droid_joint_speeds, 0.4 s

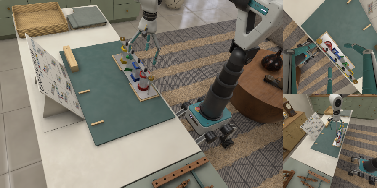R joints 115 24 -120 72 -64 78 -72, 624 -86 1026, 0 0 -100, 36 -93 0, 117, tips 0 -66 200, 56 32 200, -56 32 200. Torso joints 358. Base. Camera 1068 647 1664, -37 -58 -73, -89 44 10

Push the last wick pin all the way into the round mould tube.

[-0.06, -0.14, 0.02, -0.42, 0.05, 0.13, -0.24, 0.31, 0.000, 0.000, 0.000, 0.000, 0.000, 0.000, 0.000, 0.000, 0.000, 0.000, 0.000, 0.000, 0.000]
